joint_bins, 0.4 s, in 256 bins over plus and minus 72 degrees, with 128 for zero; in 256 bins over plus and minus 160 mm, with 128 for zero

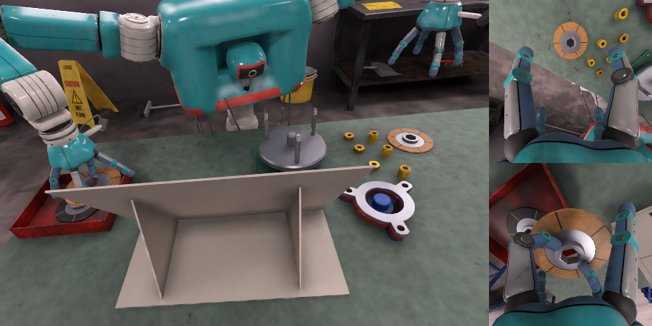R joints 81 106 -89 124 99 -73 33, 335 -455 104, 0 -1 -100, 100 -1 0, 37, tips 0 -26 111, 83 0 119, 0 24 111, -75 0 122. L joints 109 94 -93 118 -68 89 10, 375 375 226, -1 0 -100, 84 -54 -1, 126, tips 0 72 123, 72 0 124, 0 -72 123, -73 0 123. Torso joints 402. Base. Camera 854 -246 490, -74 21 -64, 34 94 -9

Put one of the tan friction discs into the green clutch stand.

133 125 137 156 129 123 146 44 128 128 128 128 128 128 128 128 128 128 128 128 128 128 128 128 128 128 128 255 128 128 128 128 128 128 128 128 128 128 128 128 128 128 128 128
